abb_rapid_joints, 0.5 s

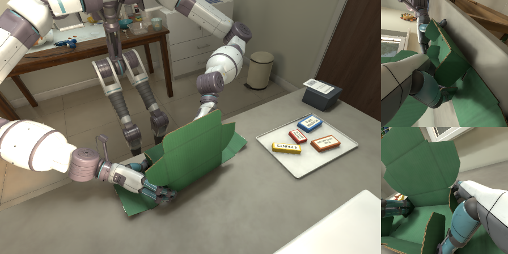R joints 63 61 -68 102 123 -6 -1, 689 -170 801, 4 83 -55, 99 2 11, 119, tips 17 -35 140, 29 160 130, 5 147 144. L joints 69 43 -67 112 32 -38 -31, 721 33 820, 73 3 -68, -4 100 0, 0, tips 21 -47 153, 30 -64 154, 6 -66 154. Torso joints 455. Base. Camera 1101 -300 1420, -61 39 -69, 58 82 -5
T_ROB_R: MoveAbsJ [63.1,61.0,-68.3,101.6,122.7,-6.2,-1.0], vmax, fine, tool0;
T_ROB_R: g_MoveTo 119.0;
T_ROB_R: Set_thumb [17.5,-34.6,139.8];
T_ROB_R: Set_index [29.5,159.8,130.2];
T_ROB_R: Set_middle [5.3,147.0,144.1];
T_ROB_L: MoveAbsJ [69.1,43.5,-67.0,112.0,31.8,-38.0,-31.1], vmax, fine, tool0;
T_ROB_L: g_MoveTo 0.0;
T_ROB_L: Set_thumb [21.5,-46.8,152.6];
T_ROB_L: Set_index [30.2,-64.1,153.8];
T_ROB_L: Set_middle [6.4,-66.0,153.6];
Set_torso [455.3];
Set_base [0.0,0.0,0.0];

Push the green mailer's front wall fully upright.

T_ROB_R: MoveAbsJ [68.8,61.5,-74.5,101.5,122.1,-4.8,3.3], vmax, fine, tool0;
T_ROB_R: Set_thumb [21.4,-32.4,139.8];
T_ROB_R: Set_index [29.5,156.8,132.2];
T_ROB_R: Set_middle [5.3,143.6,145.9];
T_ROB_L: MoveAbsJ [69.0,43.3,-67.3,111.6,32.0,-37.9,-31.2], vmax, fine, tool0;
T_ROB_L: Set_thumb [28.4,-66.3,145.5];
T_ROB_L: Set_index [29.1,-49.3,147.2];
T_ROB_L: Set_middle [5.4,-64.7,153.5];
Set_base [0.1,0.1,0.0];
